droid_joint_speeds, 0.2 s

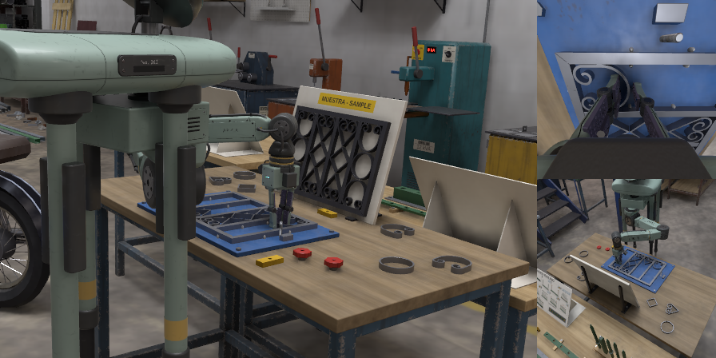R joints -65 95 80 124 -100 -96 44, 614 16 870, -1 0 -100, -97 25 1, 20. Torso joints 620. Base. Camera -737 -1017 1359, 76 61 -22, 63 -78 4

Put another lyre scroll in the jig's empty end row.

[0.00, 0.05, -0.10, -0.02, -0.09, -0.06, 0.00, 0.83, 0.000, 0.000, 0.000, 0.00]
